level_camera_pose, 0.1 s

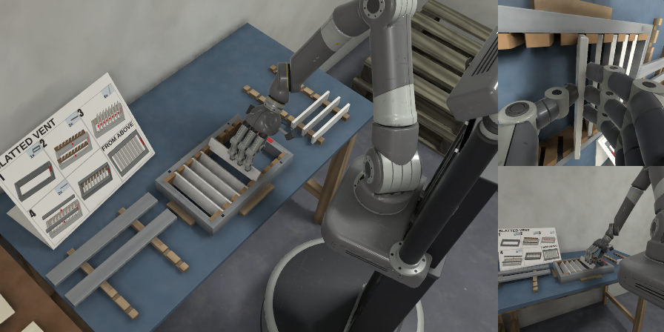R 62 1323 967, -42 75 -51, -50 -66 -56, 3, tips 0 -14 175, 30 12 178, 0 12 177, -30 12 178. Camera 1392, 5 81 58, 100 -6 0
R515831492458575449450434444003t500500500i500500500m500500500r500500500

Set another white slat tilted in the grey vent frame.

R514834490456575450450434444000t500528485i500484493m500486493r500484493
